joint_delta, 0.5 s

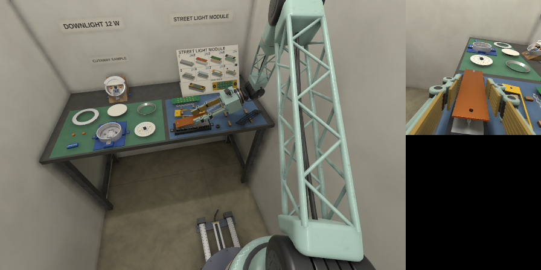R joints 18 60 98 65 76 21, 793 68 88, -1 93 -38, 100 0 0, 58. Torso joints 147. Camera 57 193 755, 65 -14 -74, -21 -98 0

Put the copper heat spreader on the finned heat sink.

R511532486522560474492
